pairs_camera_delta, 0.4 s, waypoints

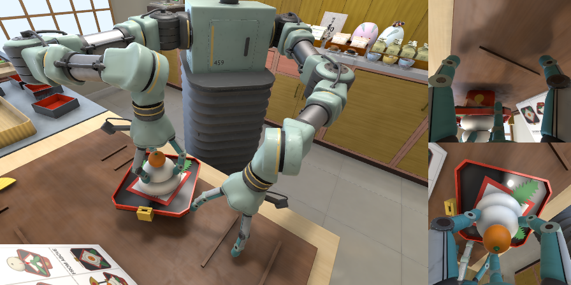R -138 58 522, -5 78 62, 42 -54 72, 69, tips 0 -44 146, 26 29 144, -44 9 145. L 18 177 508, -42 68 60, 37 73 -58, 139, tips 0 82 147, 71 -41 147, -58 -37 151. Base. Camera 515, 5 -77 -63

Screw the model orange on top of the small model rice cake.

R: position x=+3 y=+3 z=+6 rotation rx=+2.3 ry=-25.6 rz=-20.7 grip=-18 thumb thumb_x=+0 thumb_y=+38 thumb_z=-14 index index_x=-32 index_y=-34 index_z=-21 middle middle_x=+50 middle_y=-11 middle_z=-21 | L: position x=-5 y=-1 z=+1 rotation rx=+0.1 ry=+0.2 rz=+0.0 grip=+3 thumb thumb_x=+0 thumb_y=+0 thumb_z=+0 middle middle_x=-24 middle_y=-11 middle_z=-11 | base forward=+0 left=+0 turn_left=+0.0
